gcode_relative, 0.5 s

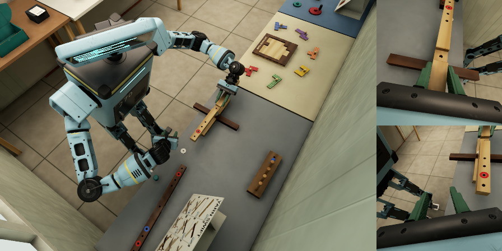R 338 -29 160, -34 74 -58, 91 41 0, 46. L 435 306 102, -1 -77 -64, -100 1 0, 32. Base. Camera 778 -442 1240, -31 40 -86, 83 56 -4

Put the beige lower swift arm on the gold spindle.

T2 G91 G1 X0.5 Y-1.1 Z-6.1 A0.2 B0.0 C0.0 S0.2
